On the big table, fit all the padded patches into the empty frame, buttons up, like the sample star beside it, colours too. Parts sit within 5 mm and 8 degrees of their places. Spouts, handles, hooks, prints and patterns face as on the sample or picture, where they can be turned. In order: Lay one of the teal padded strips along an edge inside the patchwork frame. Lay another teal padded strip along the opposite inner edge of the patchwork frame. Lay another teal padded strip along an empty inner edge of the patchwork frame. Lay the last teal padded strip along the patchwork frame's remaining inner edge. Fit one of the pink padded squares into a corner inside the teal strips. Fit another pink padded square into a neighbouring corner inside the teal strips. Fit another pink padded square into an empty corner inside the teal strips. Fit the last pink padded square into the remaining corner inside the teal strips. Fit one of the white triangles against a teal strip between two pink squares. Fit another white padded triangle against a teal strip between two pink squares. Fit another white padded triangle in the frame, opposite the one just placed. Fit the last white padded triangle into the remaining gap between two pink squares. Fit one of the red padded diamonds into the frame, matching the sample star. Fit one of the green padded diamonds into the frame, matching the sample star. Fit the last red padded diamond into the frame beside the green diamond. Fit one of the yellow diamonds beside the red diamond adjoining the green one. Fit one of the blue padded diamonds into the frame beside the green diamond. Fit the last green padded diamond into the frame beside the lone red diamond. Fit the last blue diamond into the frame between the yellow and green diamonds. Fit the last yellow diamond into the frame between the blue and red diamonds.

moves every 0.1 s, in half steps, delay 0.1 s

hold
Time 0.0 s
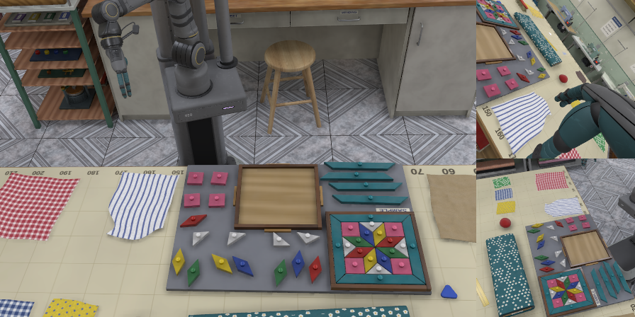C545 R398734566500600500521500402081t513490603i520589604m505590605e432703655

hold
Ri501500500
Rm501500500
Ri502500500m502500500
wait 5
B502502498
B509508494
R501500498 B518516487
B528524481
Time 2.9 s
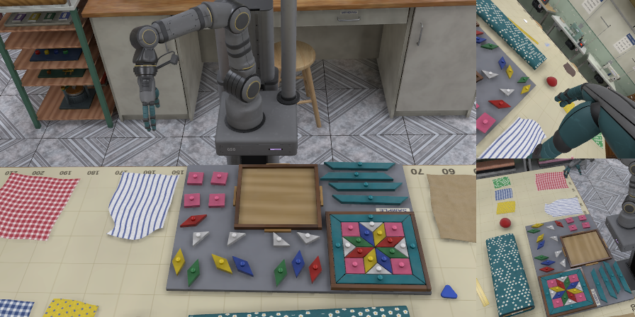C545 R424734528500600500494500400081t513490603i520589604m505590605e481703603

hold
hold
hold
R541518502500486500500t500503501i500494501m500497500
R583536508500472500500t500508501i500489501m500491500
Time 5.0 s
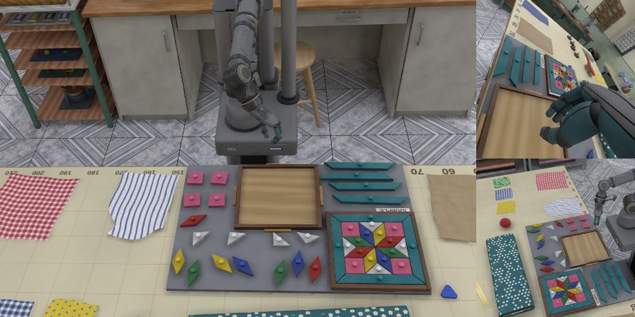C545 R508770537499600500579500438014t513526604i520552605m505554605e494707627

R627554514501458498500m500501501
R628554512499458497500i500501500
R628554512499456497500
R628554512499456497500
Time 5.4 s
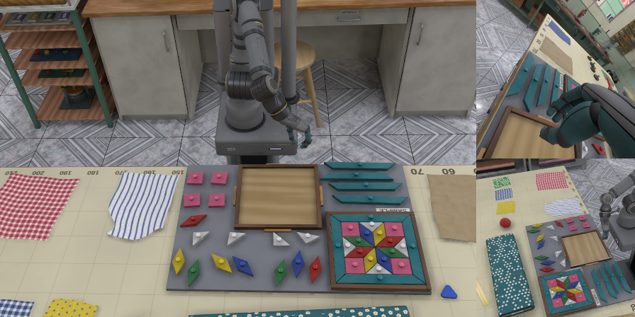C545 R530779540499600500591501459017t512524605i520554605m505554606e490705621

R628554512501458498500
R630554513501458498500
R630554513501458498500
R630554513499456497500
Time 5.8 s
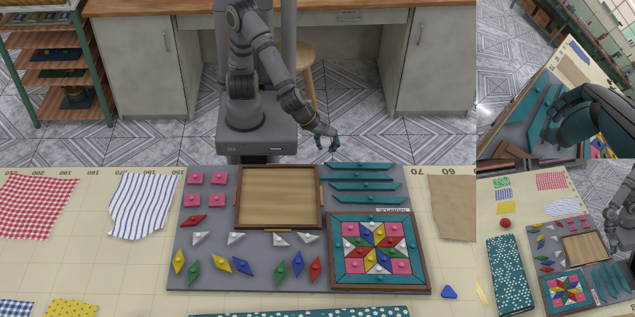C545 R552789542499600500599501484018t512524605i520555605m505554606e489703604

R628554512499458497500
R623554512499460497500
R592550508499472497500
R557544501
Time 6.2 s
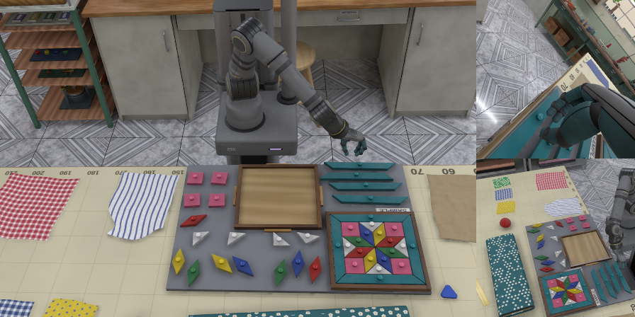C545 R573798545499600500600501508018t512524605i520555605m505554606e493707582

R523528498
hold
hold
R498500499500500500500
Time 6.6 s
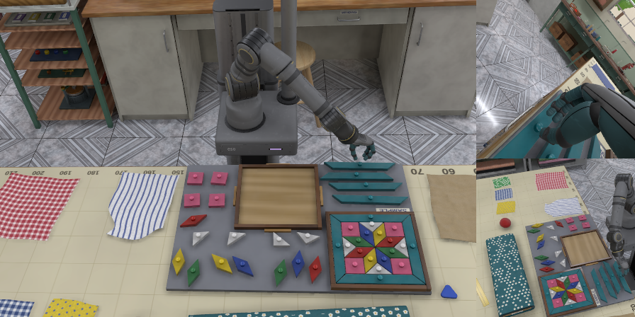C545 R578803545500600500599500512018t512524605i520555605m505554606e497712574

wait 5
R496496498
hold
hold
R496498498
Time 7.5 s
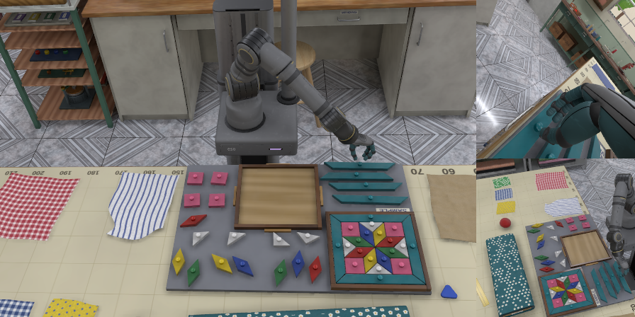C545 R578802545500600500599500512018t512524605i520555605m505554606e497712574

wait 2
R500518500
R504536502
R504544502
R502534501
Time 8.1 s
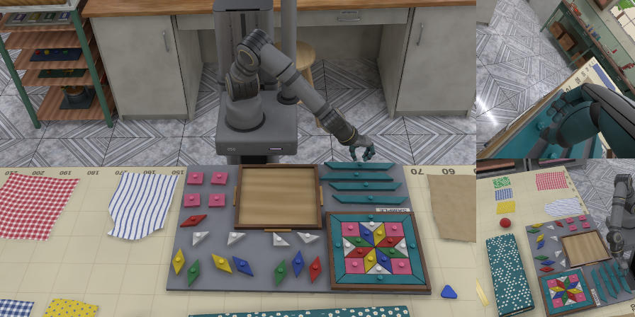C545 R578805545500600500599500512018t512524605i520555605m505554606e498713572

R500520500
hold
hold
Rt500503500i500497500m500497500
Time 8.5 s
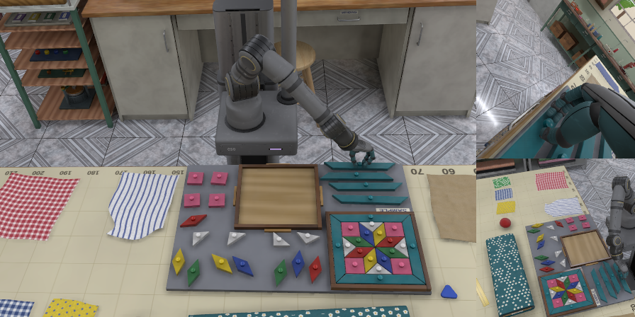C545 R578810545500600500599500512018t512524605i520555605m505554605e498715570

Rt500506500i500495500m500495500
Rm500494500
Rt500505500i500495500m500494500
Rt500501500i500495500m500499500
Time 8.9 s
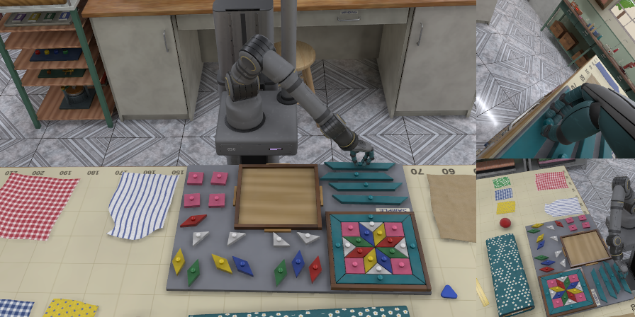C545 R578809545500600500599500512010t512528605i520550605m505550606e499715570

Ri500495500
Rt500505499i500499500m500497499
Rt501507498i499499499m500496498
R496496498t501508498i499499499m500495499
R498484499t501507498i499498499
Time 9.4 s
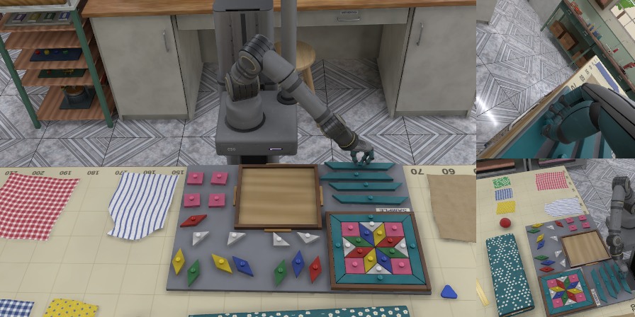C545 R579809545500600500599500512008t512528605i520548606m505549606e499715570

R496466500
R483448498
R462440497
R427446495
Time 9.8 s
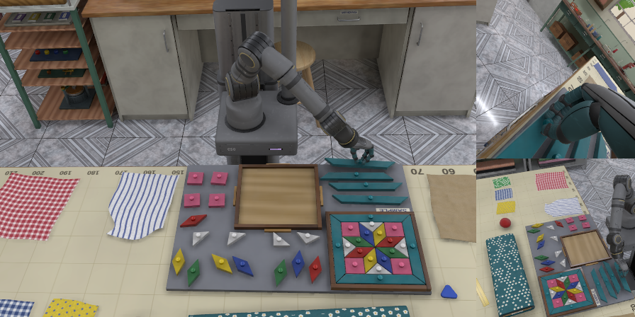C545 R578805545500600500599500512008t513529605i520549606m505549606e497713572

R396460493500498500500
R376474494
R369486494
R368492493502498501500
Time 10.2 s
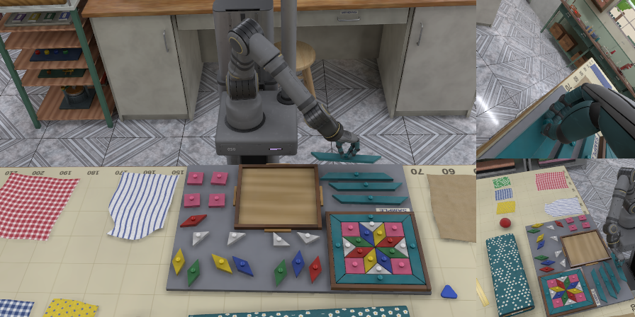C545 R564798544500600500599500512007t513529605i520549606m505549606e490707582

R368496493
R368500493502498501500
R368502493500498500500
R368506493t499506499i500497499m500496498
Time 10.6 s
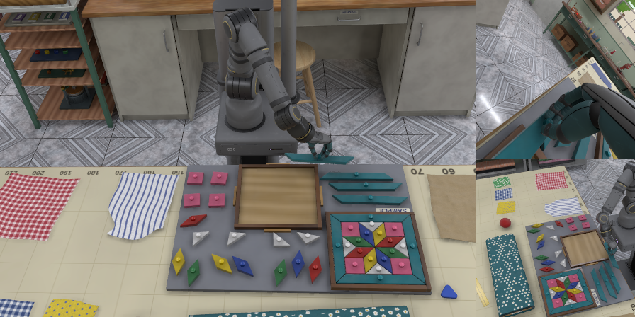C545 R542797543500600500599500513007t513529605i520549606m505548606e487704593

R369508494
R380512494502498501500
R398516494
R428526496
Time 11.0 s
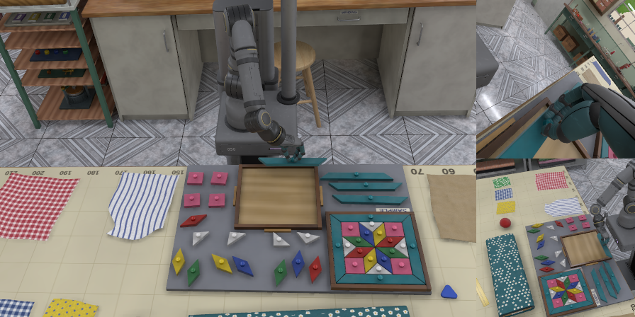C545 R520798542501600500599499514007t512529605i520548605m506548606e485703597

R457534497
R480528499
R492516498
hold
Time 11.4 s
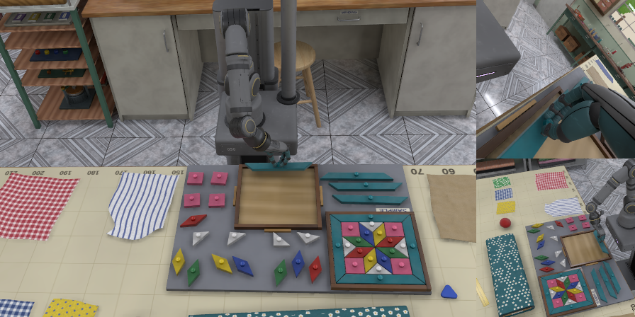C545 R511803542501600500599499515007t512529605i520548605m506548606e483704593

hold
hold
R501502498499500502500
R501508498
R501516498
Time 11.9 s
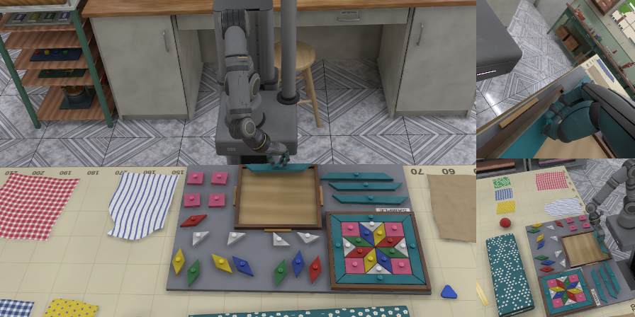C545 R511803542500600500599500515007t512529605i520548605m506548606e482704592

R500524500
R499524502
R500518504
R499512506499502502500
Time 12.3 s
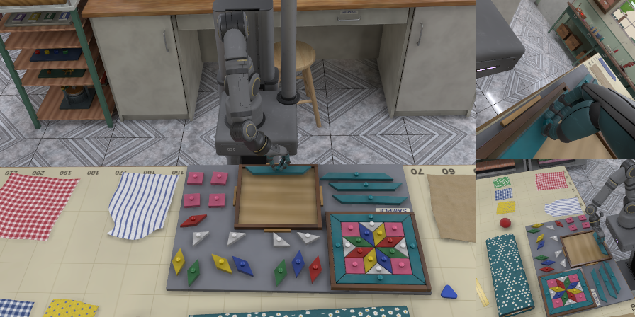C545 R511807542499600500599501515007t512529605i520548605m506548606e481704590

R498506508
R499502506
Rt501506498
hold
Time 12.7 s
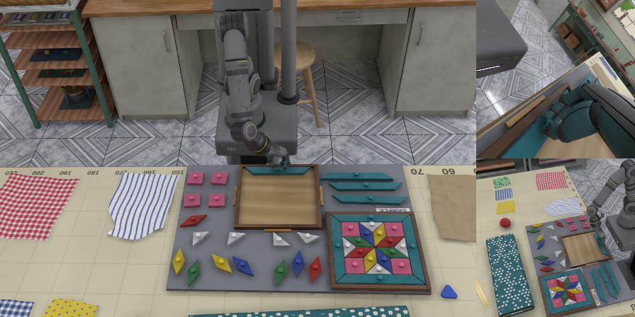C545 R511808543499600499599501514007t512529605i520548605m506548606e481704590

hold
Rt500503499i500499500m500498499
R498504499t500500501i500501500m500500501
R498502499t500499500m500501500
Rt500498500i500502500m500502500
R498500499t500498500i500503500m500503500
R500496500t500497500i500503500m500504500
R500482500t500494500i500505500m500507500
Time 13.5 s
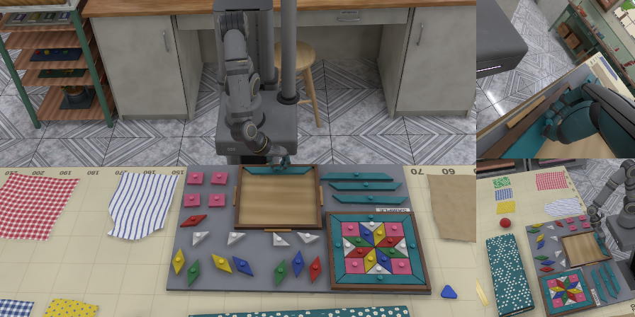C545 R511808543499600499599501514011t512527605i520550605m506550606e481704590

R503468499501500498500t500496499
R513464497501504498500t500499499m500503499
R532470494501508498500
R563476489500512500500m500499500
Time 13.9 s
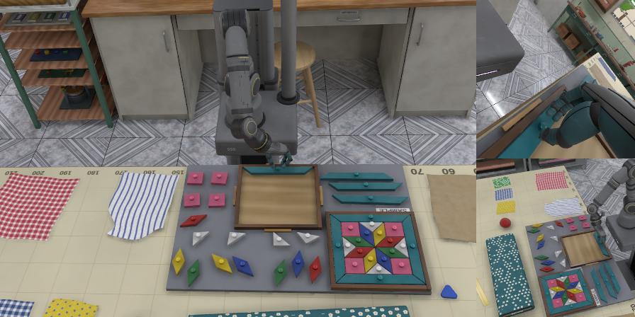C545 R512804543499600500599501513020t512523605i520554605m506556606e483704593

R592478485500514500500
R612480482500516500500
R618486482501516498500
R621492481501518498500
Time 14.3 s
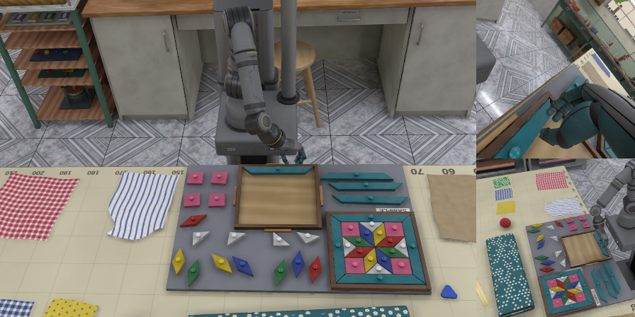C545 R525801541498600500600502506019t512523604i520555605m506555605e485703595

R619496481499518497500
R621498481499518497500
R621502481499516497500
R621504481499516497500
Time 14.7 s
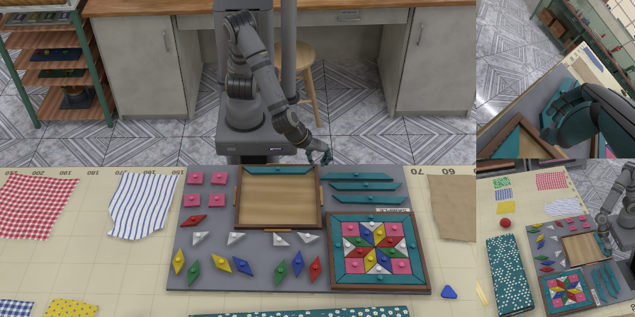C545 R545800538499600500600501496019t512523604i520555605m506555606e487705589

R619508481499516497500
R607510482499516497500
R592514485499516497500
R563524489498512499500
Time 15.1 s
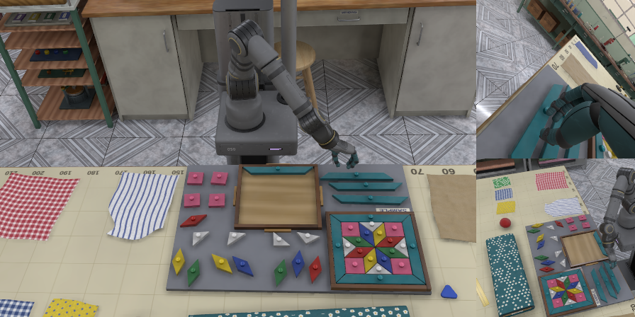C545 R565801535500600501599500487019t512524604i520555605m506555606e492709579

R537530494498508499500
R515526496
hold
hold
